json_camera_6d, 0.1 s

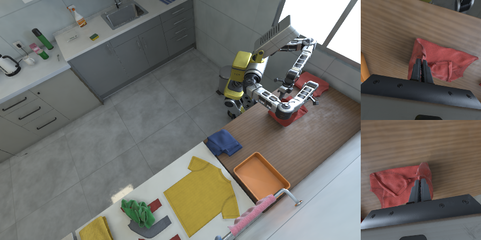R 853 -77 1285, 2 67 74, -82 43 -37, 4. L 774 -168 1348, 4 68 73, 82 -45 37, 4. Base. Camera 1345, -14 -50 -86
{"right": {"position": [0.853, -0.077, 1.285], "rotation": [0.570, 0.598, -0.563, -0.822, 0.435, -0.369], "gripper": 0.004}, "left": {"position": [0.774, -0.168, 1.348], "rotation": [-0.577, -0.582, 0.573, 0.816, -0.445, 0.369], "gripper": 0.004}, "base": [0.000, 0.000, 0.000]}

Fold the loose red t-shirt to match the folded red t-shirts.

{"right": {"position": [0.847, -0.072, 1.283], "rotation": [0.557, 0.607, -0.567, -0.830, 0.425, -0.361], "gripper": 0.000}, "left": {"position": [0.771, -0.165, 1.346], "rotation": [-0.564, -0.591, 0.576, 0.825, -0.435, 0.361], "gripper": 0.000}, "base": [0.000, 0.000, 0.014]}
